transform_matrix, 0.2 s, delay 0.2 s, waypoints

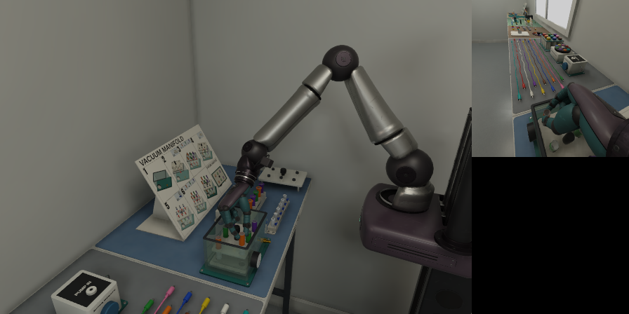R 434 304 128, -41 26 -88, 53 85 0, 3, tips 16 33 124, 16 58 126, 7 45 63, -10 43 56, -22 42 51. Base. Camera 112 912 643, 44 -81 -39, -88 -48 -1
matrix: -0.740 0.534 -0.409 0.434 0.468 0.845 0.258 0.304 0.483 -0.001 -0.875 0.128; gripper: 0.003; thumb: 0.016 0.033 0.124; index: 0.016 0.058 0.126; middle: 0.007 0.045 0.063; ring: -0.010 0.043 0.056; little: -0.022 0.042 0.051
base: 0.000 0.000 0.000

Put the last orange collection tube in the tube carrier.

matrix: -0.741 0.534 -0.407 0.433 0.469 0.845 0.256 0.304 0.481 -0.002 -0.877 0.101; gripper: 0.000; thumb: 0.017 0.045 0.121; index: 0.018 0.047 0.122; middle: 0.007 0.045 0.062; ring: -0.010 0.042 0.056; little: -0.021 0.041 0.052
base: -0.001 0.000 0.000
